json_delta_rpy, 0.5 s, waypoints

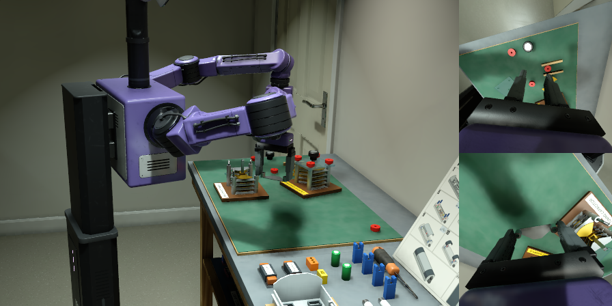R 383 -218 124, 0 -1 -100, -57 82 -1, 85. L 615 151 176, 0 0 -100, 79 -61 0, 38. Base. Camera -423 -1548 673, 42 85 -30, 90 -44 2

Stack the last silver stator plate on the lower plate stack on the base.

{"right": {"position": {"x": -33.4, "y": 108.0, "z": 30.2}, "rotation": {"roll": 0.6, "pitch": 0.3, "yaw": 39.4}, "grip": 0.78}, "left": {"position": {"x": -0.1, "y": -0.1, "z": 0.1}}}
